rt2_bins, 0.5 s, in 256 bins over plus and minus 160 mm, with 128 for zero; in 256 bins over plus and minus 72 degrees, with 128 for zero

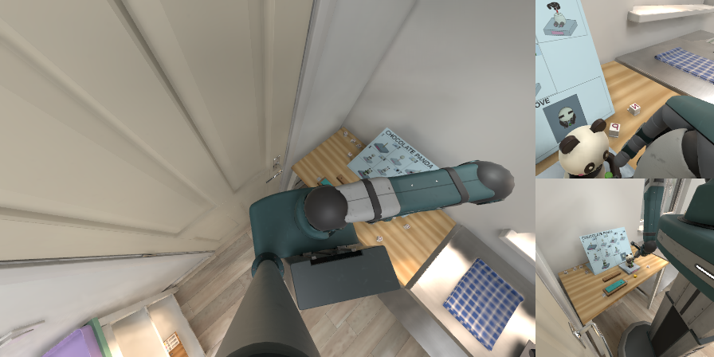R 81 -426 117, 44 -29 -85, -63 -77 -7, 7, tips 15 31 125, 15 62 126, 6 44 74. Base. Camera -5 162 1027, 36 -6 -93, -17 -98 0

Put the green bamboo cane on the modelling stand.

0 115 136 159 128 128 124 237 128 128 128 128 128 128 128 128 128 128 128 128
